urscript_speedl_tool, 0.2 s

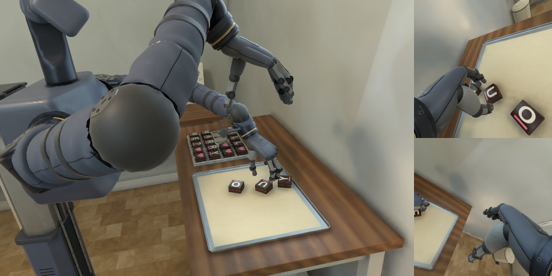R 83 194 605, 0 100 0, 100 0 5, 96, tips 15 -12 123, 21 106 124, 4 106 125, -13 107 122, -28 104 102. L 133 544 872, 0 100 0, -74 0 67, 52, tips 15 -13 124, 24 -80 125, 6 -81 125, -9 -40 66, -22 -39 59. Camera 601, -4 41 91, 99 10 0

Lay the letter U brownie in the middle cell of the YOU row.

speedl(in_tool([0.000, 0.000, 0.000, 0.00, 0.00, 0.00]), a=5) # right
rq_move(0) # right
set_thumb([0.000, 0.000, 0.000]) # right
set_index([0.000, 0.000, 0.000]) # right
set_middle([0.000, 0.000, 0.000]) # right
set_ring([0.000, 0.000, 0.000]) # right
set_little([0.000, 0.000, 0.000]) # right
speedl(in_tool([0.012, -0.018, 0.003, -0.01, -0.02, -0.04]), a=5) # left
rq_move(115) # left
set_thumb([0.000, 0.000, 0.000]) # left
set_index([0.000, 0.000, 0.000]) # left
set_middle([0.000, 0.000, 0.000]) # left
set_ring([0.000, 0.000, 0.000]) # left
set_little([0.000, 0.000, 0.000]) # left
